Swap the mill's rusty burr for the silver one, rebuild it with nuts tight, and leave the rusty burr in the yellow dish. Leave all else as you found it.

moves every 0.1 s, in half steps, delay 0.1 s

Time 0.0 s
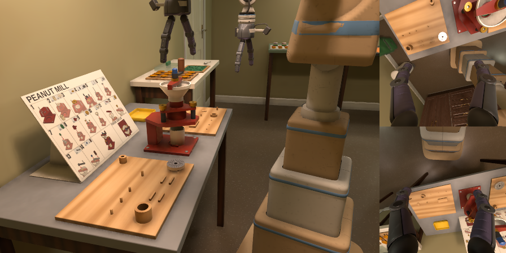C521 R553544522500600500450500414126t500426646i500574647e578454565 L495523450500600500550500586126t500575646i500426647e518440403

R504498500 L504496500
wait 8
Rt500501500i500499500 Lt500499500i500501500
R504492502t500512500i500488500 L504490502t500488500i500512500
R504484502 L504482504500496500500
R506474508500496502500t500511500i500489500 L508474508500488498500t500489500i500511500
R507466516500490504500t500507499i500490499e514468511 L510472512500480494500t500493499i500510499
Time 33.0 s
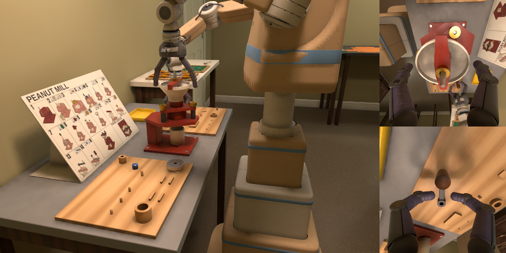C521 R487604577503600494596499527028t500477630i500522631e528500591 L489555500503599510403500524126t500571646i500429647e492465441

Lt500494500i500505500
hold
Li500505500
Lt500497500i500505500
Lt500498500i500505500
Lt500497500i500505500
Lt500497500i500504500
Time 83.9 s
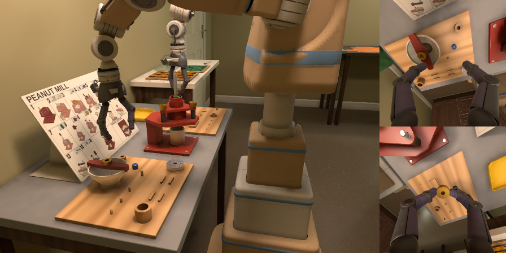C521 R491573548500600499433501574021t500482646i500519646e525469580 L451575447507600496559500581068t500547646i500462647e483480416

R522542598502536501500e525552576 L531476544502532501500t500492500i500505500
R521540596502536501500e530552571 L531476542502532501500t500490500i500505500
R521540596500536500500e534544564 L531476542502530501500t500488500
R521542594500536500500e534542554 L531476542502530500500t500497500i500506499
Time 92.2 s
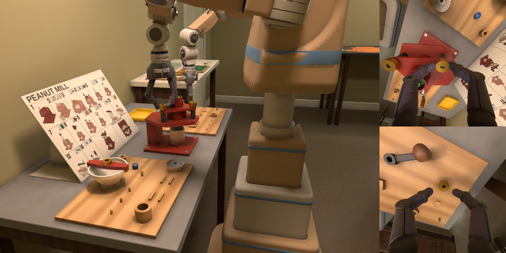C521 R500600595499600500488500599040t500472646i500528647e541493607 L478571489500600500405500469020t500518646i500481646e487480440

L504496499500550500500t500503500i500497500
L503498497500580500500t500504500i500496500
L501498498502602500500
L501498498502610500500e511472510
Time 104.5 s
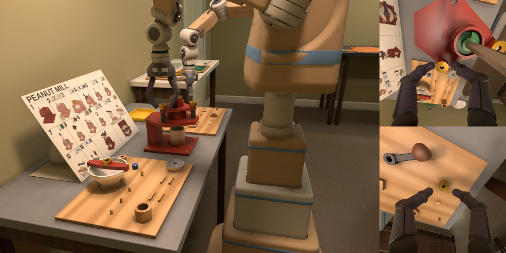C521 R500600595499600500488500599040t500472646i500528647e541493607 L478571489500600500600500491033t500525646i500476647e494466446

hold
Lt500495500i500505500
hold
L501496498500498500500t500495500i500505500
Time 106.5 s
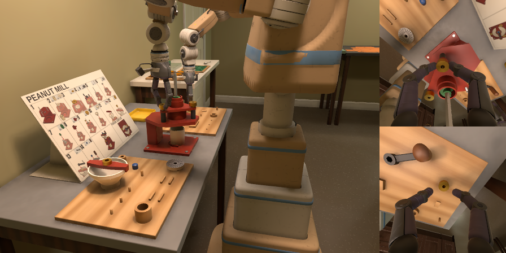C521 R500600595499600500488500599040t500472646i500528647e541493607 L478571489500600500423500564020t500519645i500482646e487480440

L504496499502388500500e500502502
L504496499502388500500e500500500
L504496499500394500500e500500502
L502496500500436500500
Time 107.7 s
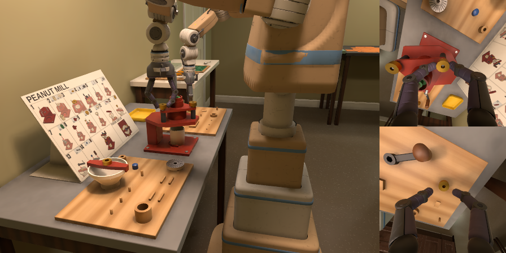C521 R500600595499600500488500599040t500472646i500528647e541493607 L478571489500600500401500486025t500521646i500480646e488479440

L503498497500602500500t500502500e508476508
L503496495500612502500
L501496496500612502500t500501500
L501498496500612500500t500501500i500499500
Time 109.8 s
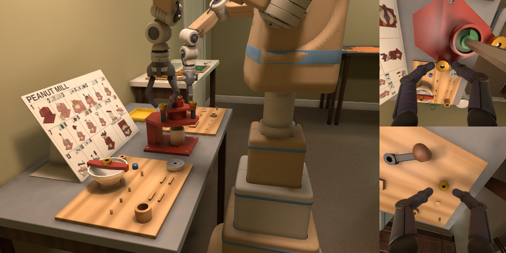C521 R500600595499600500488500599040t500472646i500528647e541493606 L478571489500600500600500491033t500525646i500476646e494466446

Lt500496500i500504500
hold
L501498498502498500500t500496500i500504500
L501498498502494500500t500496500i500505500
L503498497500474500500t500496500i500499500
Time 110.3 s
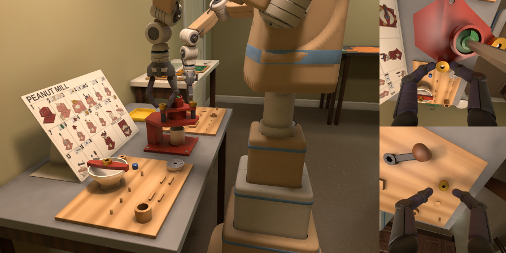C521 R500600595499600500488500599040t500472646i500528647e541493607 L478571489500600501600500493026t500521646i500479647e494466445

L503498497500450500500t500497499i500505498
L501498498500422500500t500493497i500513495
L501496498500400500500t500489495i500522492
L501496498500392500500t500488495
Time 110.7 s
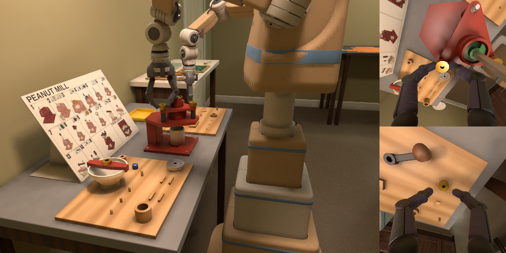C521 R500600595499600500488500599040t500472646i500528647e541493607 L478571489500600500589500545021t500519645i500481646e492469444

L503496497500388500500t500490497i500517494
L503496497500388500500t500489496i500519493
L503496497500390500500
L503496497500386500500
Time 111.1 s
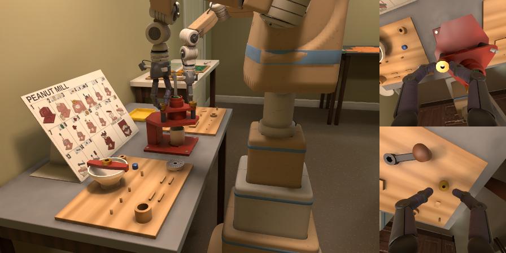C521 R500600595499600500488500599040t500472646i500528647e541493607 L478571489500600500527500596020t500519645i500481646e489474441

L504496499500388500500
L506496499500386500500
L504496499502390500500
L504498499502388500500e498512500
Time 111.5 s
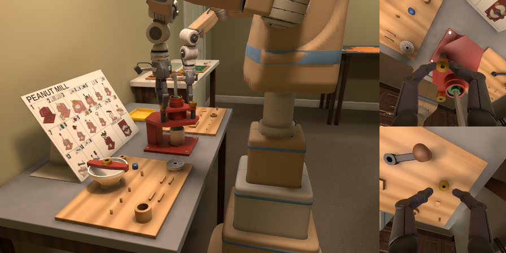C521 R500600595499600500488500599040t500472646i500528647e541493607 L478571489500600500446500584020t500519645i500482646e487479440

L504496499500388500500
L504496499500390498500e501502504
L504498499501388498500e501502504
L504496499500390500500e501500504
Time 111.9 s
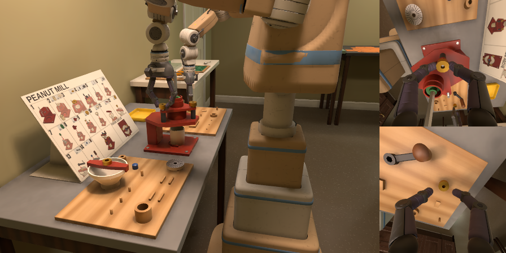C521 R500600595499600500488500599040t500472646i500528647e541493607 L478571489500600500402500518020t500519645i500482646e487480440

L504496499500396500500e501502504
L502496500500436500500
L502496500500476500500
hold
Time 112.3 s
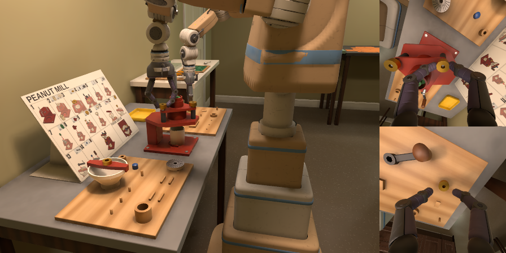C521 R500600595499600500488500599040t500472646i500528647e541493607 L478570489500600500405500468020t500519645i500482646e487480440

hold
L502496500502504500500t500491496i500513495
L502496500502508500500t500497499i500505499
L502496500500526500500t500501500i500499500
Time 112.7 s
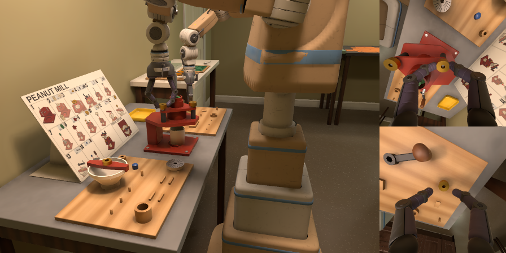C521 R500600595499600500488500599040t500472646i500528647e541493607 L478570489500600500405500469021t500520645i500482646e487480440

L502496500500550502500t500503500i500497500
L502498500500580502500t500503500i500496500e508478508
L503498497500604500500
L503496495500610500500t500501500
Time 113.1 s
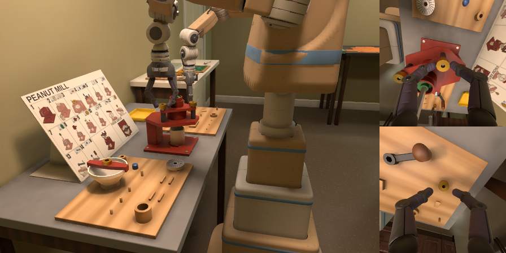C521 R500600595499600500488500599040t500472646i500528647e541493607 L478570489500600500403500522028t500523646i500478646e489476441

L501496496502614500500t500501500i500498500
L501498498502612500500t500501500
L501498498500610502500t500501500
L501498498500612502500i500499500
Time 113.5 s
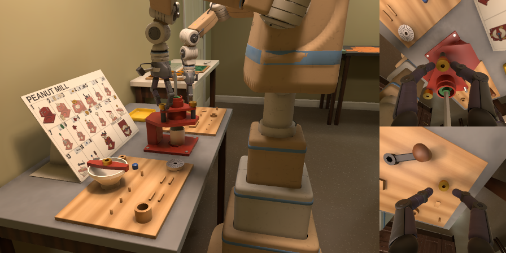C521 R500600595499600500488500599040t500472646i500528647e541493607 L478570489500600500451500587031t500524646i500476646e490472442

L503498497500614500500
L501496498500612500500e506492509
L501496498500612500500e501500504
L501498496502614500500e500502502
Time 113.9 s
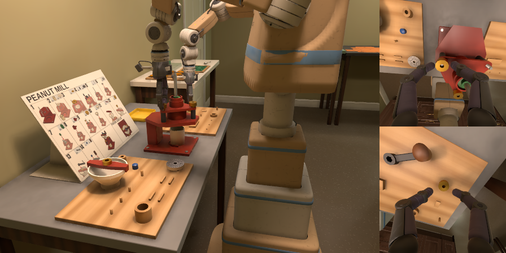C521 R500600595499600500488500599040t500472646i500528647e541493606 L478570489500600500533500595032t500524646i500476646e492469444

L501498496502612500500e500502502
L503498497500612502500e500502502
L504498499500612502500t500502501
L504498499500614500500
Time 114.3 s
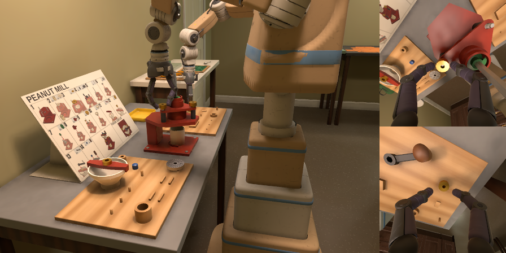C521 R500600595499600500488500599040t500472646i500528647e541493607 L478570489500600500592500539032t500524646i500476646e493468444

L501496498500602500500
L501498498500566500500
L501498496500524500500
hold
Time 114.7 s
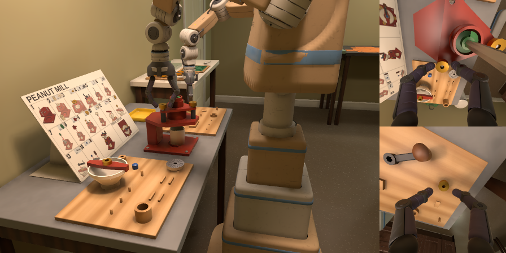C521 R500600595499600500488500599040t500472646i500528647e541493607 L478570489500600500600500491033t500525646i500476646e495465446

hold
Lt500494500i500504500
hold
L501496498502498500500t500494499i500504500
L501498498502492500500t500494500i500499500
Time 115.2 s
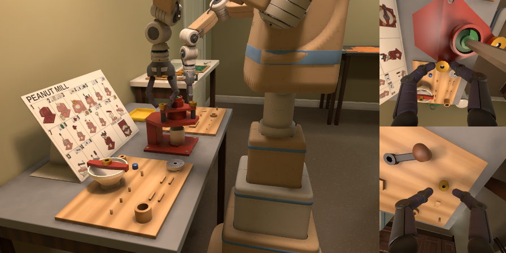C521 R500600595499600500488500599040t500472646i500528647e541493607 L478570489500600500600500491026t500521646i500478647e494465446

L501498498500474502500t500496499i500505499
L501496498500452502500t500491497i500513496
L501498498500422500500t500487494i500521492
L501498498500400498500t500486494i500522491
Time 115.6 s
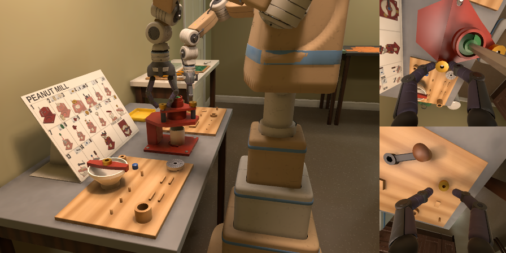C521 R500600595499600500488500599040t500472646i500528647e541493607 L478570489500600500599500517022t500518646i500480646e493467444

L501496498500390500500t500486495i500521492
L503496497500388500500
L503496497500386500500
L503496495500386500500
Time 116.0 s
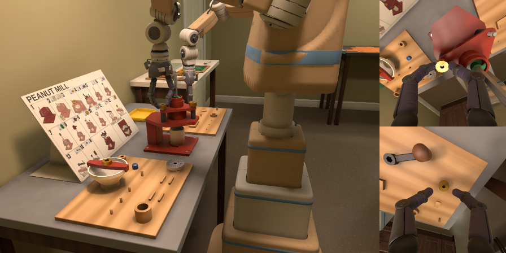C521 R500600595499600500488500599040t500472646i500528647e541493607 L478570489500600500556500583021t500518646i500480646e490472442

L503498495500386500500
L503498497500386500500
L503496497500388500500
L505496497500386498500
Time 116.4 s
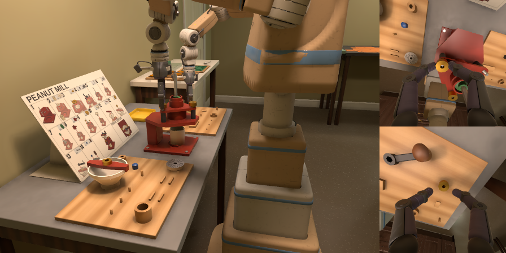C521 R500600595499600500488500599040t500472646i500528647e541493607 L478570489500600500476500597021t500518646i500481646e488478440

L505498497500388498500e496518499
L503498497500386500500e501504506
L506496499500386500500e501502504
L506496499500388500500e501504506
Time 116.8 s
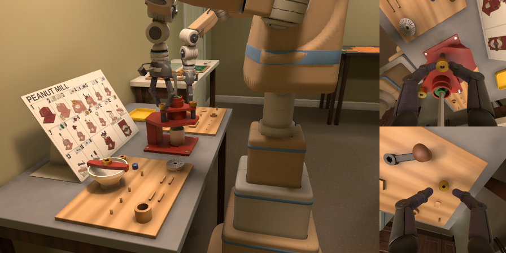C521 R500600595499600500488500599040t500472646i500528647e541493607 L478570489500600500412500547020t500518646i500481646e487479439

L504498499500388498500e501502504
L504498499500396498500
L504498499500432500500
hold
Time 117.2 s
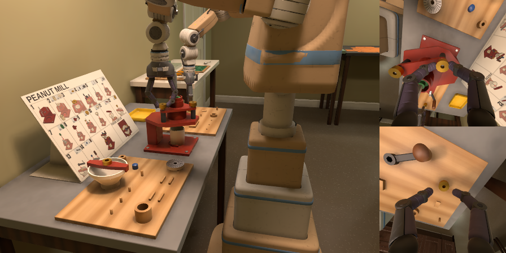C521 R500600595499600500488500599040t500472646i500528647e541493607 L478570489500600500404500472020t500518646i500481646e487481440

hold
hold
Lt500492497i500510497
L504498499502508500500t500499500i500501500
L504498499502528500500t500502500i500498500e503490503
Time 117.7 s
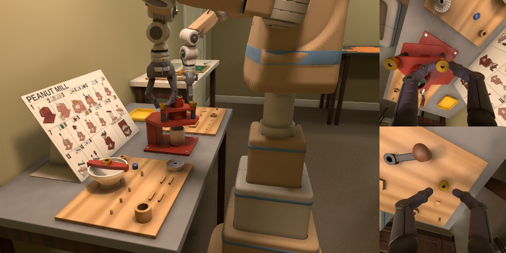C521 R500600595499600500488500599040t500472646i500528647e541493607 L478570489500600500405500468021t500519646i500481646e487481439

L504498499500552500500t500504500i500496500
L502498500500578500500t500504500i500495500
L501496498500600500500
L501496496500612500500t500502500i500499500
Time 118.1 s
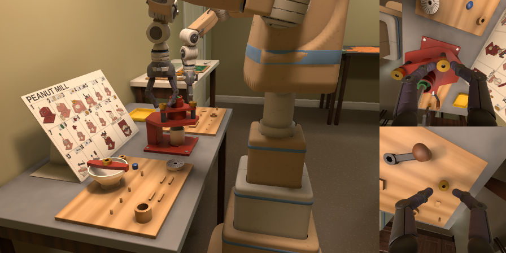C521 R500600595499600500488500599040t500472646i500528647e541493607 L478570489500600500401500512030t500524647i500477646e488477441

L503498495500614500500
L503498497502610500500t500501499i500499500
L501496498502612501500i500499500e513472511
L501498498500614502500
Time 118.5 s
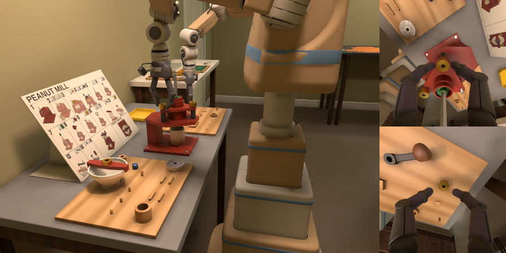C521 R500600595499600500488500599040t500472646i500528647e541493607 L478570489500600500443500582032t500525646i500476646e490472442

L501498498500610500500
L501498498500612500500e506494507
L501496498502612500500
L501496496502610500500e500500502
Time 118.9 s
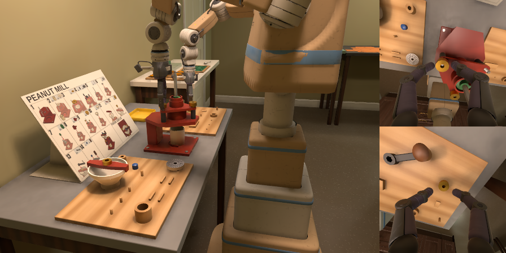C521 R500600595499600500488500599040t500472646i500528647e541493607 L478570489500600500522500598033t500525646i500475646e492468444

L501496498500614502500e498504499
L503498497500612502500e496510501
L505500497500614500500
L503498497500610500500
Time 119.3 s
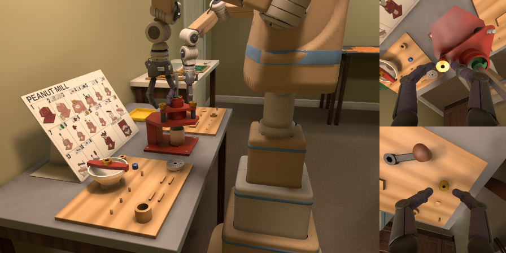C521 R500600595499600500488500599040t500472646i500528647e541493607 L478570489500600500587500549033t500525646i500475646e492468444

L501498498500602500500
L501498498500566500500
hold
hold
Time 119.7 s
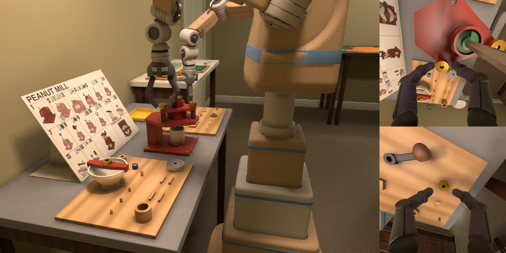C521 R500600595499600500488500599040t500472646i500528647e541493607 L478570489500600500600500491033t500525646i500475646e494466446

hold
Lt500496500i500505500
hold
L500496498500498502500t500496500
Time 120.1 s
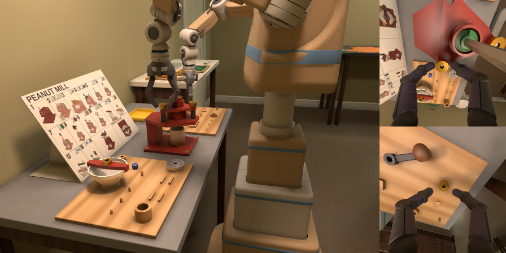C521 R500600595499600500488500599040t500472646i500528647e541493607 L478570489500600500600500491028t500523646i500478647e494466445

L501496498500492500500t500496500i500499500
L503498497500474500500t500496500i500499500
L501498498500452500500t500496499i500507498
L501498496500422500500t500494498i500514496
